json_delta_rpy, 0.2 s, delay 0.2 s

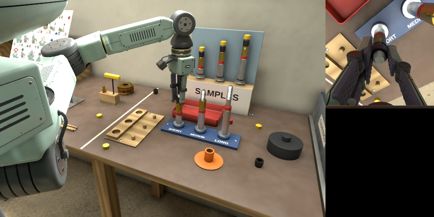R 753 -54 895, 0 0 -100, -60 -80 0, 21. Base. Camera 66 -329 1236, 79 39 -47, 44 -90 -1

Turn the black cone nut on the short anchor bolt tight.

{"arm": {"position": {"x": 0.1, "y": 0.3, "z": 0.5}, "rotation": {"roll": -0.1, "pitch": 0.0, "yaw": 0.9}, "grip": 0.00}}
